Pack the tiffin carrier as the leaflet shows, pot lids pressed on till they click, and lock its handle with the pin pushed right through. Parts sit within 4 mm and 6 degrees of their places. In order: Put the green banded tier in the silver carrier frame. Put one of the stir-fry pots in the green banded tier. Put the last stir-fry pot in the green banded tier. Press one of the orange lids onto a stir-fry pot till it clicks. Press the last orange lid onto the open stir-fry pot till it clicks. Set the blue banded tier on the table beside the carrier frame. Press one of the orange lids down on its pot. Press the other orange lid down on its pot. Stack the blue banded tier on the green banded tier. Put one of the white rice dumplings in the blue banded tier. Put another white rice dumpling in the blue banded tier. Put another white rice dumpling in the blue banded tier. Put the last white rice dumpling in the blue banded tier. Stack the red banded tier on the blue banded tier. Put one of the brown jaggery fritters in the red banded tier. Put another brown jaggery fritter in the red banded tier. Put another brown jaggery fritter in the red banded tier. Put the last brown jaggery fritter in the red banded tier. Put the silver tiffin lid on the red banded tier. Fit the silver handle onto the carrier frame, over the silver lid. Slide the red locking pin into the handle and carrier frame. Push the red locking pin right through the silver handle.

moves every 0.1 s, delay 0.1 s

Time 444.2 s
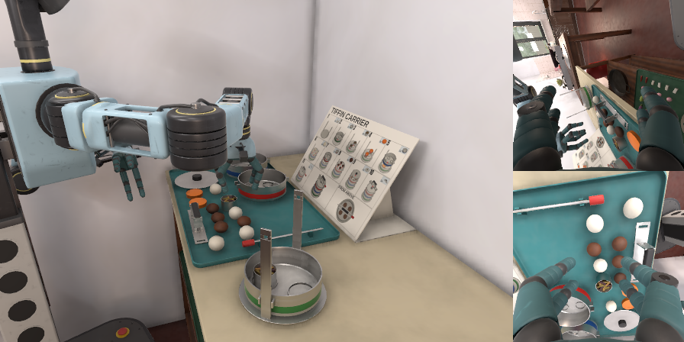C523 R488597468499600506401499484061t519461630i519538631m481539631r481461631e478540389 L408604487538542418499589545112t519566631i519434631m481434631r481566631e321605502

R481516565496527500500
R484522556498520500500
R487526544e502509547
R491527528e500507530
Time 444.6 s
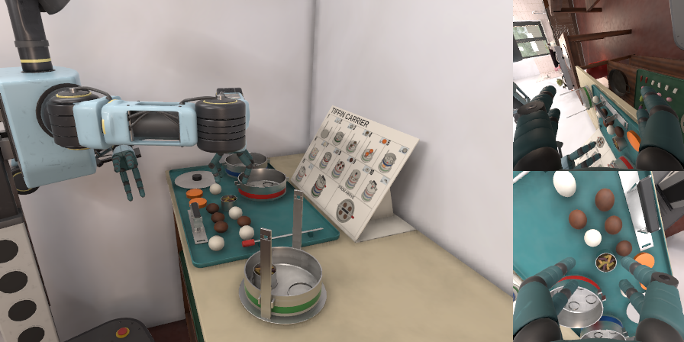C523 R482602489500600500401500516061t519461630i519538631m481539631r481461631e484542412 L408604487538542418499589545112t519566631i519434631m481434631r481566631e321605502

R495525516501502499500e499509518
R497517507e499507508
R499509502e500503502
Re500501501 Le501501501
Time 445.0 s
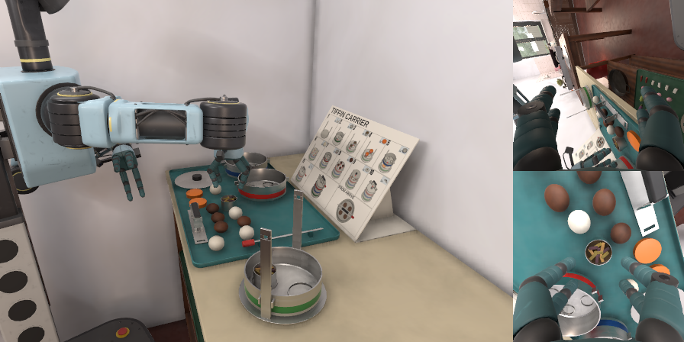C523 R480610496500600500402500520061t519461630i519538631m481539631r481461631e484545421 L408604487538542417499589545112t519566631i519434631m481434631r481566631e321605501

hold
hold
hold
R499509499
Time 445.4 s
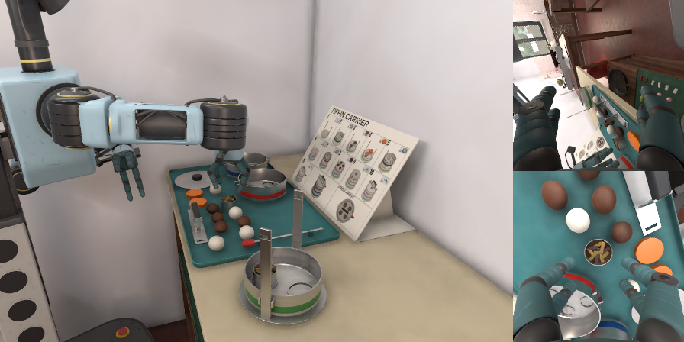C523 R480611496500600500402500520061t519461630i519538631m481539631r481461631e484545421 L408604487538542417499589545112t519566631i519434631m481434631r481566631e321605502

R499519499500500501500t500502500i500498500m500498500r500502500
R499526499t500505500i500493500m500492500r500508500
R499526499t500501500i500498500m500498500r500502500
R499521499
